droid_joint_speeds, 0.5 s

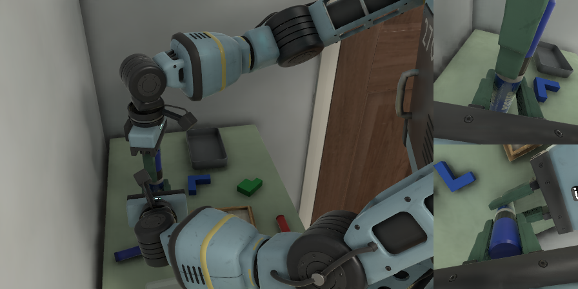R joints 66 -4 -57 44 45 -89 32, 543 -28 865, -1 0 -100, -11 99 1, 32. L joints 38 0 -28 44 101 -47 80, 544 -33 816, 36 -90 -25, -93 -37 1, 30. Torso joints 519. Base. Camera 261 620 1405, 19 -80 -57, -98 -22 -1

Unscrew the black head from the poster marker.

[0.08, 0.05, -0.24, 0.03, 0.21, 0.07, -1.96, 1.00, 0.00, 0.00, 0.00, 0.00, 0.00, 0.00, 0.00, 1.00, 0.000, 0.000, 0.000, 0.000]
